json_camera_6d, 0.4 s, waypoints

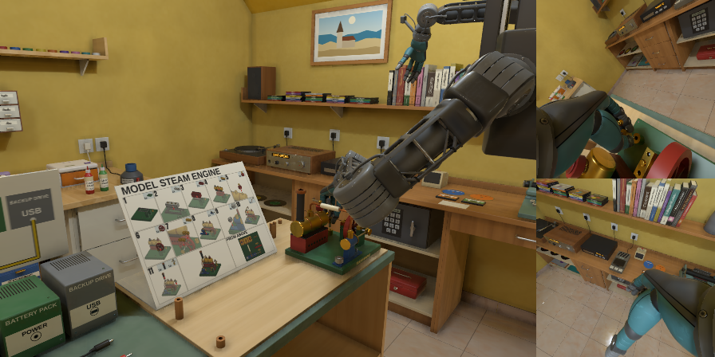R 535 -419 1493, -49 85 19, 59 16 79, 96, tips 15 -12 123, 21 106 124, 4 106 125, -13 107 122. L 208 130 1227, -10 97 20, 36 22 -91, 8, tips 14 -34 125, 24 -53 125, 7 -62 125, -10 -43 55. Base. Camera 503, 1 -97 -24
{"right": {"position": [0.535, -0.419, 1.493], "rotation": [-0.643, -0.504, 0.577, 0.585, 0.162, 0.795], "gripper": 0.096, "thumb": [0.015, -0.012, 0.123], "index": [0.021, 0.106, 0.124], "middle": [0.004, 0.106, 0.125], "ring": [-0.013, 0.107, 0.122]}, "left": {"position": [0.208, 0.130, 1.227], "rotation": [0.929, 0.023, 0.370, 0.356, 0.224, -0.907], "gripper": 0.008, "thumb": [0.014, -0.034, 0.125], "index": [0.024, -0.053, 0.125], "middle": [0.007, -0.062, 0.125], "ring": [-0.010, -0.043, 0.055]}, "base": [0.000, 0.000, 0.000]}

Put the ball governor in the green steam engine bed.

{"right": {"position": [0.535, -0.419, 1.493], "rotation": [-0.643, -0.504, 0.577, 0.585, 0.163, 0.794], "gripper": 0.096, "thumb": [0.015, -0.012, 0.123], "index": [0.021, 0.106, 0.124], "middle": [0.004, 0.106, 0.125], "ring": [-0.013, 0.107, 0.122]}, "left": {"position": [0.209, 0.134, 1.231], "rotation": [0.907, 0.044, 0.419, 0.407, 0.171, -0.897], "gripper": 0.000, "thumb": [0.014, -0.043, 0.122], "index": [0.023, -0.052, 0.125], "middle": [0.006, -0.055, 0.123], "ring": [-0.010, -0.042, 0.056]}, "base": [0.000, 0.000, 0.000]}
